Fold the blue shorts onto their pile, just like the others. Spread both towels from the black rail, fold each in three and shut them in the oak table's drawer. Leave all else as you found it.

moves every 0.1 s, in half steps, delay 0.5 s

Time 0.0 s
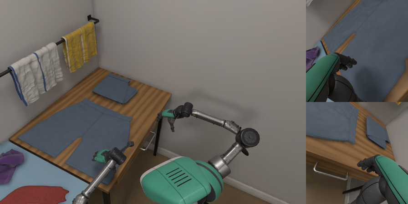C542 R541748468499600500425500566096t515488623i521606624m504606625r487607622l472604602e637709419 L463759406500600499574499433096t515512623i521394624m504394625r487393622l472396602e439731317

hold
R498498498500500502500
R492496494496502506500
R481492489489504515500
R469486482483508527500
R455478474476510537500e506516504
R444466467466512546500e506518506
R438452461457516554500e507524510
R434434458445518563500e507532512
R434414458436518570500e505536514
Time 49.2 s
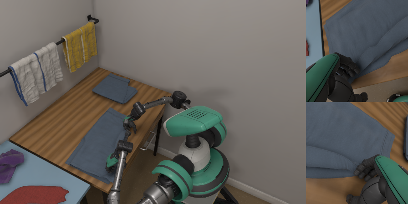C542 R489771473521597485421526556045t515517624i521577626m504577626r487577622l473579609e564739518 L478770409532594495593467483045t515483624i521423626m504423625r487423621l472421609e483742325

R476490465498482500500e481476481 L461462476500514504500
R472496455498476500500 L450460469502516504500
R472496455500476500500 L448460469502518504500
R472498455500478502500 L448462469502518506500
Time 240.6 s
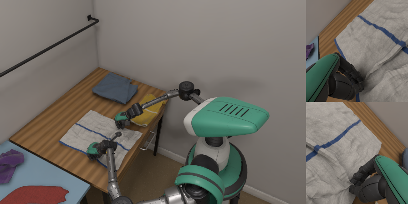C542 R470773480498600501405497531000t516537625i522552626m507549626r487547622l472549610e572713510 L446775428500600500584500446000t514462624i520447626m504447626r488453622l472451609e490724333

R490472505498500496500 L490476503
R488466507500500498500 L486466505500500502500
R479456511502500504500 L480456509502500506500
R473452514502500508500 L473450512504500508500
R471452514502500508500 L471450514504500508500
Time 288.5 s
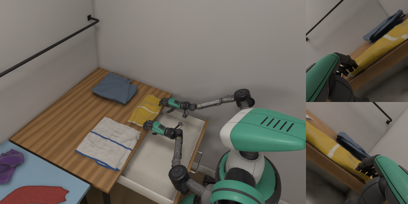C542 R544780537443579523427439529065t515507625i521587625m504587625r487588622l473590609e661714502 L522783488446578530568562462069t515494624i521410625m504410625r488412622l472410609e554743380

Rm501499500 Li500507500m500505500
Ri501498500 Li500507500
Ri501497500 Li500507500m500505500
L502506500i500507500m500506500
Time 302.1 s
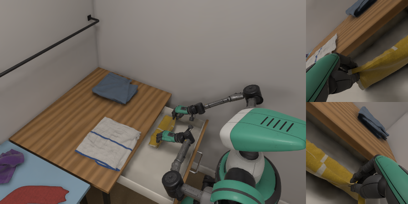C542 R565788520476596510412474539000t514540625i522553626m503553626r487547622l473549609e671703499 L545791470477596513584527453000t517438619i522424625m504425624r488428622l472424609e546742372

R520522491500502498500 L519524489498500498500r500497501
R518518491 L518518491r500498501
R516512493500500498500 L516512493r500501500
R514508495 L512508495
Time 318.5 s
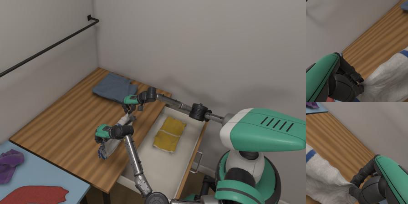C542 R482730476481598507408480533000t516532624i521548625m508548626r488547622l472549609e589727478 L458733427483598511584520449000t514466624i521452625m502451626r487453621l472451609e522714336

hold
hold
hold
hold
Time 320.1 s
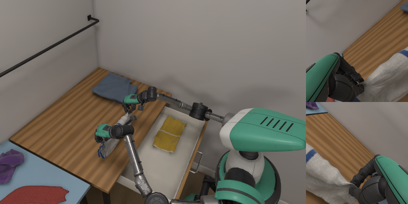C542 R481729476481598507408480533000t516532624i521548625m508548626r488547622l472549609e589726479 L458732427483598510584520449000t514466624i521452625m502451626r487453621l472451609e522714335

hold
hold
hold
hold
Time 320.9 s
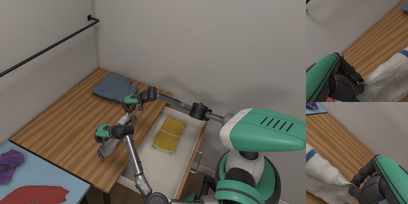C542 R481729476481598507408480533000t516532624i521548625m508548626r488547622l472549609e589726479 L458732427483598510584520449000t514466624i521452625m502451626r487453621l472451609e522714335

hold
R528500492 L528500494500498502500
R553500487502500502500 L553500489502498504500
R563498487502500504500 L565500484502496504500e502510458
R563496485502500504500 L565498484502496504500e502504464
R563498485 L563500487502496502500
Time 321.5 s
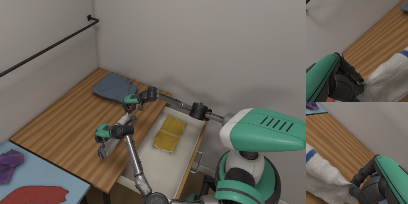C542 R481729476481598507408480533000t516532624i521548625m508548626r488547622l472549609e589726479 L458732427483598510584520449000t514466624i521452625m502451626r487453621l472451609e522714335

R563500485500500502500 L563502487500496502500
R563500485500502502500 L563502485500496502500
R563502485502502502500 L561502487502496502500
R559508485502500504500 L557510485502496502500
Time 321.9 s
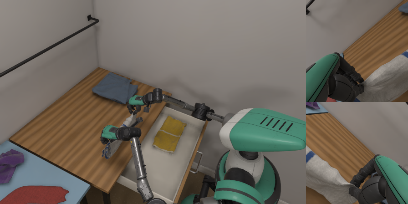C542 R490729474479597508408478533000t516533624i521548625m508548626r488547622l472549609e595730483 L467732425480597511584523451000t514466624i521452625m502451626r487453621l472451609e522716329

R553518485 L555518485500498504500
R551522485500500502500 L551522485500500504500e505508476
R547524485502500504500 L547526485502502502500
R533538488 L532538490502500502500
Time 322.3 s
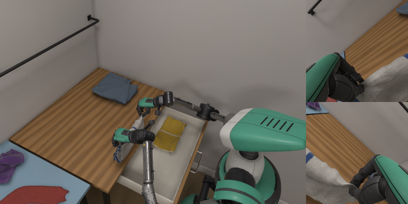C542 R504729471476597509409475533000t516533624i521548625m508548626r488547622l472549609e605735488 L480733422478597512585525454000t514466624i521452625m502451626r487453621l472451609e523717323

R516550493 L514550495
R506558498500500500500 L506558498
R504558498 L504558498
R506558498 L506558498500500502500
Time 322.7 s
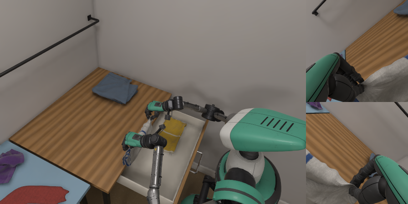C542 R515733469474596510410472533000t516533624i521548625m508548626r488547622l472549609e615739491 L492736419474596513585529456000t514466624i521451625m502451626r487453621l472451609e524720319

R508552498500500502500 L506552498e507516490
R506532498 L504532498
L500510498
R500500500
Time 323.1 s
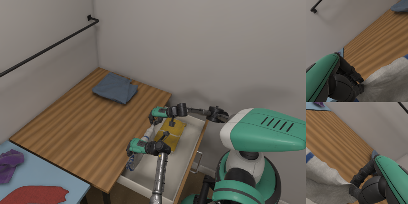C542 R520743467472595511411470533000t516533624i521548625m508548626r488547622l472549609e623743492 L497746417473595514585530456000t514466624i521451625m502451626r487453621l472451609e526724315

R500500500
hold
hold
hold
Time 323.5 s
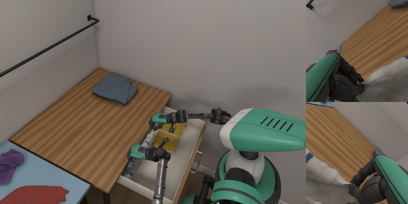C542 R521753467471595511411469533000t516533624i521548625m508548626r488547622l472549609e628747491 L498756417473595514584531456000t514466624i521451625m502451626r487453621l472451609e527728314

L500496502
hold
hold
hold
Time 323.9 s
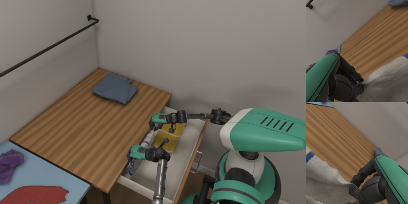C542 R521753467471595511411469533000t516533624i521548625m508548626r488547622l472549609e628747491 L497756417473595514584531456000t514466624i521451625m502451626r487453621l472451609e527728314

hold
hold
hold
hold
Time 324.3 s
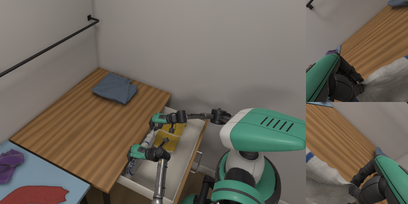C542 R521753467471595511411469533000t516533624i521548625m508548626r488547622l472549609e628747491 L497756417473595514584531456000t514466624i521451625m502451626r487453621l472451609e527728314

hold
hold
hold
hold
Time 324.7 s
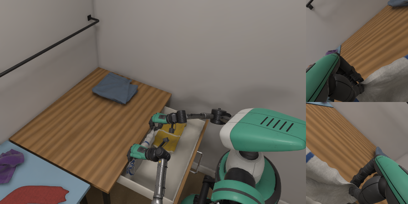C542 R521753467471595511411469533000t516533624i521548625m508548626r488547622l472549609e628747491 L497756417473595514584531456000t514466624i521451625m502451626r487453621l472451609e527728314

hold
hold
hold
hold
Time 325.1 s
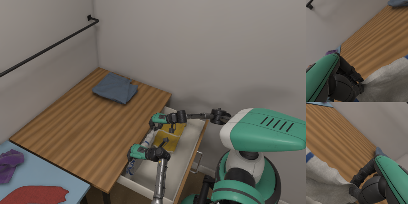C542 R521753467471595511411469533000t516533624i521548625m508548626r488547622l472549609e628747491 L497756417473595514584531456000t514466624i521451625m502451626r487453621l472451609e527728314

hold
hold
hold
R498520498 L500522498
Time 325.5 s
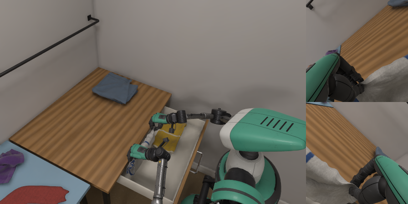C542 R521753467471595511411469533000t516533624i521548625m508548626r488547622l472549609e628747491 L497756417473595514584531456000t514466624i521451625m502451626r487453621l472451609e527728314

R496542498500498500500e512506499 L500544498
R496550498 L498554498
R498550500 L498552500
R508554496 L508556496
R518556491 L518558491e511518489
R523546489 L523546489e509512487
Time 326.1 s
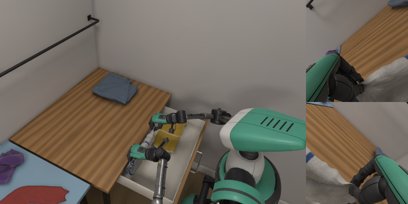C542 R521755467471595511411469533000t516533624i521548625m508548626r488547622l472549609e629747491 L497758417473595514584531456000t514466624i521451625m502451626r487453621l472451609e528729314

R525532489 L523530489
R525526489500500498500 L525526489500500498500
R525526489500500496500 L523528489
R529530486500500496500 L527532486498500496500
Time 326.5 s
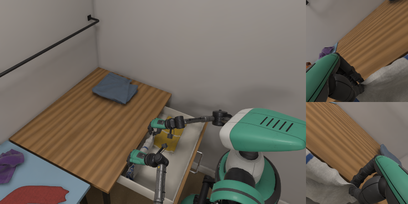C542 R520766466471595510411470533000t516533624i521548625m508548626r488547622l472549609e632750490 L498770417473595514585531456000t514466624i521451625m502451626r487453621l472451609e530734313

R533532484498500496500 L533534484
R537534484498500496500 L535534484498500496500
R537536484500500496500 L535536484498500496500
R535536484500500494500 L535538484498500494500
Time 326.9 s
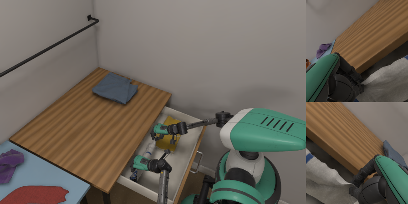C542 R525774464472595510410470533000t516533624i521548625m508548626r488547622l472549609e638751489 L503778414473595514585530456000t514466624i521451625m502451626r487453621l472451609e532736310

R535536482498500494500 L535538482498500494500e508508492
R535536482498500496500 L535538482498500496500
R535536484498500496500 L533536484498500496500
R533532484498500496500 L533532486498500496500
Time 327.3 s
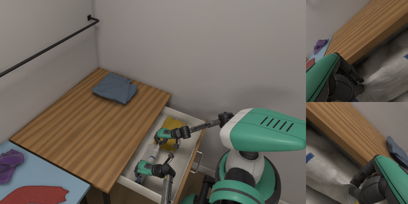C542 R532782461474596509410473533000t516533624i521548625m508548626r488547622l472549609e643752489 L509785411475596513585528456000t514466624i521451625m502451626r487453621l472451609e534739308

R533526484 L531528486
R531524486500500498500 L531526484498500498500
R529524486 L529522486
R525518489500500498500e512492501 L525518489
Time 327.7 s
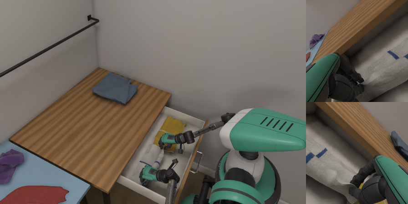C542 R540790457478597508409476533000t516533624i521548625m508548626r488547622l472549609e649752488 L517794407479597511586524455000t514466624i521451625m502451626r487453621l472451609e536742306

R522510491 L520510491
R518506493 L518508491
R518508491 L518508491
hold
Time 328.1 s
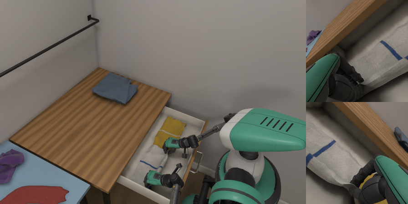C542 R547796454480598507408478534000t516533624i521548625m508548626r488547622l472549609e654752487 L524800404481598510587522455000t514466624i521451625m502451626r487453621l472451609e539744304

hold
L500500500
R500500500
hold
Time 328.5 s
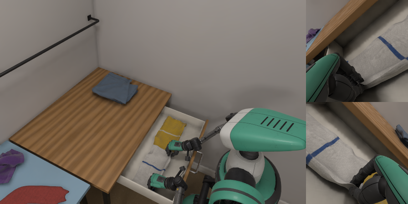C542 R552799452480598507408479534000t516533624i521548625m508548626r488547622l472549609e657751487 L529803402481598510587521455000t514466624i521452625m502451626r487453621l472451609e541746303

hold
R502498500t502531487i498485493m497491495r500503500l499502500 L502500500t505468486i498516492m503508495r500497501l499498500
R502498498t500512496i500503500m497505499r499514502l497511502 L502500500500500498500t502487495i500496500m502494498r499488502l498489502
R502498498t499490500i500524502m498526501r499525502l498524502 L504498500t501511500i500477501m501476499r499471502l498477502
R502498498t499481501i500527501m499527501r500523500l500525500 Lt500522501i500474501m501476500r499470501l502471499
R502494498t499478501i499522499m499518499r501519498l502516499 L502494500t500524502i499480500m501483500r501481499
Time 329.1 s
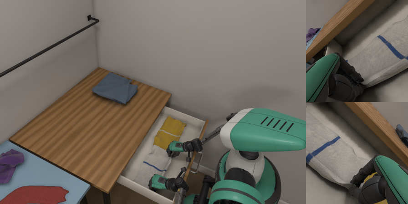C542 R553800451481598507408479534000t516533624i521548625m508548626r488547622l472549609e657751487 L530803401481598510587521455000t514466624i521452625m502451626r487453621l472451609e541746303

R502492498t500488500i500512498m500510498l501510498 L500492500498500498500t500513501i500488499m500489500r501494498
R500492500500500498500t500496500i500506499m500505499l502506499 L500492498t500503500i500495499
R500492500 L500492500m500497500
R500492500498500498500 L500492500
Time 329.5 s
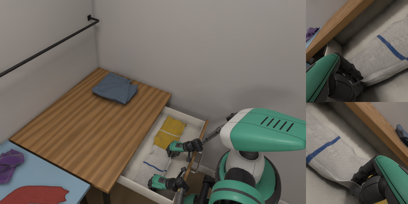C542 R553800451481598507408479534006t516535623i521555626m505558626r487561624l470562611e657751487 L530803401482598510587521455006t515463623i521443626m504442625r486439623l470439611e541746303

R500490502 L500488500500500498500e492490502
R494478504498500496500 L494478504498500494500
R486468507498500492500 L486468507496500492500
R482462507497500490500 L482462509496500492500
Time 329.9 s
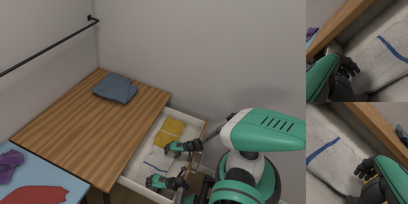C542 R554799450481598507408480534050t515514624i521579625m504579625r488580622l472581610e657750488 L531802401483598509587519455050t515486625i521421626m504421626r487421622l473418609e541746303

R482460509497500490500 L482458509496500492500
R477450513498500492500 L477450513496500492500
R471442516496500492500 L473442518498500492500
R467438518496500492500 L469438520498500494500
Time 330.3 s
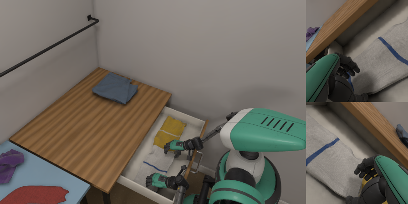C542 R553796451483598506408482534051t515514624i521580625m504579625r488580622l473582610e656750488 L530799401485598508588517455050t515486625i521421625m504421626r487421622l473418609e539744303

R467438518498500492500e450492509 L467438520496500494500e475472521
R469438518498500494500 L467438518496500492500e475470523
R471442518498500494500 L471440518498500492500e479474521
R481464511 L485462511
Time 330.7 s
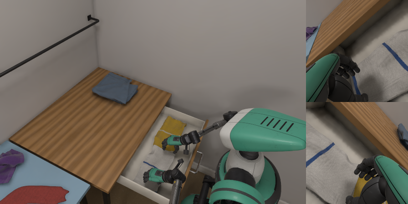C542 R549787453489599504407488534051t515514624i521580625m504579625r488580622l473582610e650750490 L526790403490599505588511454050t515486625i521421625m504421626r487421622l473418609e536741305

R492486502 L494486502
hold
hold
hold
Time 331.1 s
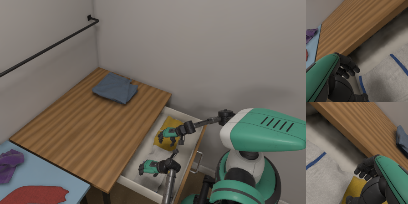C542 R543773457495600502406494534051t515514624i521580625m504579625r488580622l473582610e640748491 L520777407496600502589505454050t515486625i521421625m504421626r487421622l473418609e531735310

hold
hold
L500502500
hold
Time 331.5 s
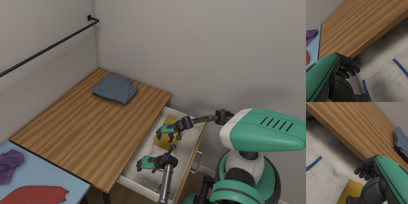C542 R540769458496600501406496534051t515514624i521580625m504579625r488580622l473582610e636748492 L518772409498600502589503454050t515486625i521421625m504421626r487421622l473418609e530733311

hold
hold
B497500500
B487500500
B472500500
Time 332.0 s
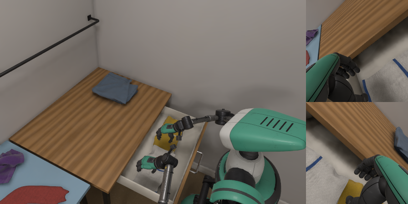C542 R541769458496600501406496534051t515514624i521580625m504579625r488580622l473582610e636748492 L517773409498600502589503454050t515486625i521421625m504421626r487421622l473418609e530733311

R508494498 B458500499
B448500499
B442500499
B440500500
B442500500
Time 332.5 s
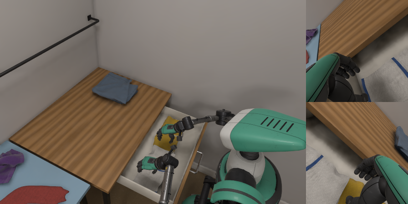C542 R543770457497600501406497534051t515514624i521580625m504579625r488580622l473582610e638748491 L520774408498600501589502454050t515486625i521421625m504421626r487421622l473418609e532733310

B447500499
L498500500 B456501499
B467501500
B482500500
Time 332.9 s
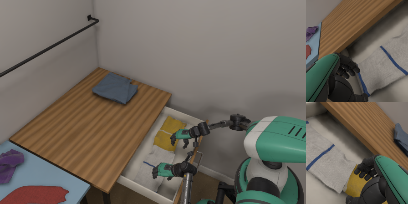C542 R565769447496600501406496534051t515514624i521580625m504579625r488580622l473582610e657748482 L542773398497600502589503454050t515486625i521421625m504421626r487421622l473418609e551733302

hold
hold
hold
hold
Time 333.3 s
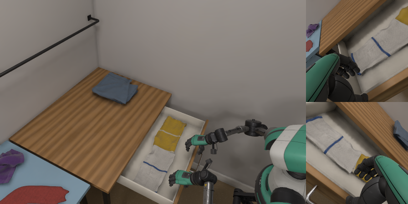C542 R585768438496600501406496534051t515514624i521580625m504579625r488580622l473582610e679748472 L562772388497600502589504454050t515486625i521421625m504421626r487421622l473418609e572733292

hold
hold
hold
hold
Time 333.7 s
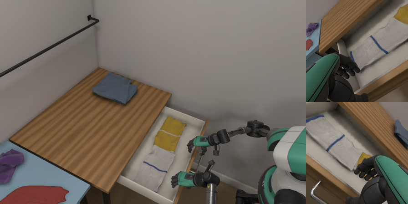C542 R586769437496600501406496534051t515514624i521580625m504579625r488580622l473582610e683748470 L563773388498600502589503454050t515486625i521421625m504421626r487421622l473418609e576733290

hold
hold
R496494502505500510500t500507500i500495500m500495500r500495500l500497500 L494492498
R492492504509502520500 L486484497500502502500
